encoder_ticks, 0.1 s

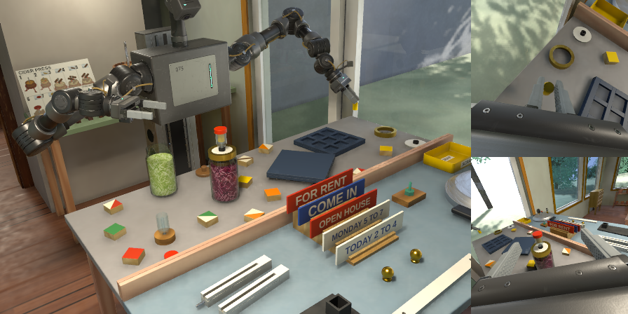R joints -12 69 45 140 -42 6 -87, 443 -337 324, 75 66 -11, 66 -74 8, 110. L joints 25 109 -44 123 -32 -26 -51, 436 622 126, 65 27 -71, 38 -92 0, 20. Torso joints 625. Base. Camera 1612 -910 737, -73 54 -41, 61 79 -6
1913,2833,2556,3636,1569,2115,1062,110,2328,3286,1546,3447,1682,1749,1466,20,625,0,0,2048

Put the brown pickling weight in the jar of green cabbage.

1912,2831,2560,3636,1567,2117,1061,110,2325,3283,1555,3447,1674,1747,1470,0,625,-5,0,2012
